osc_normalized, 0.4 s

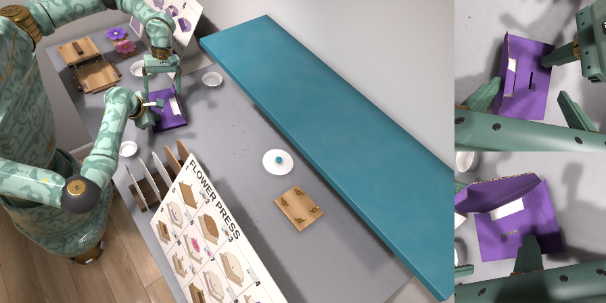R 527 74 41, 31 43 -85, 30 -89 -34, 0. L 547 148 96, -6 -37 -93, -95 -27 17, 97. Base. Camera 729 -615 870, 4 55 -83, 100 -1 5

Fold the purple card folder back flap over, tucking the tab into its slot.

[-0.024, -0.005, -0.001, 0.000, 0.000, 0.000, 1.00, -0.187, -0.063, -0.120, 0.055, -0.154, 0.063, -0.76, 0.000, 0.000, 0.000]
